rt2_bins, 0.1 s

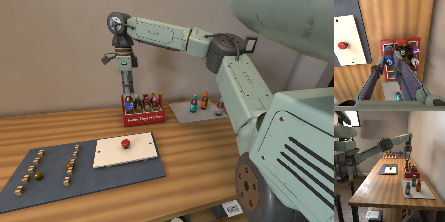R 756 218 166, 0 0 -100, 100 -9 0, 20. Base. Camera 131 222 418, 83 -24 -50, -26 -97 3

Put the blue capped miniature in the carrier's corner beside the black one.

0 128 128 124 129 126 128 233 128 128 128
